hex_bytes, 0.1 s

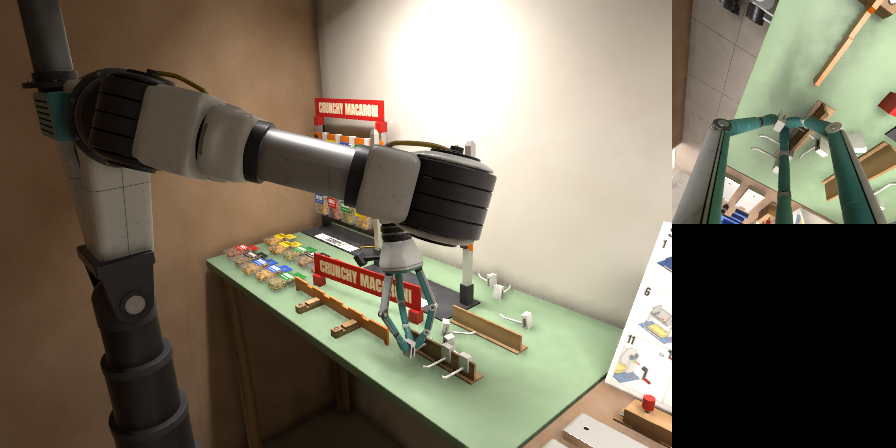R 112 527 817, 8 97 -24, 80 8 59, 7, tips 0 -17 200, 5 3 199, -5 4 200. Base. Camera 572, -2 32 95, 100 6 0

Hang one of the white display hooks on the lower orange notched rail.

7F27FA7D0800800800FFF800800800800800800800800800800800800
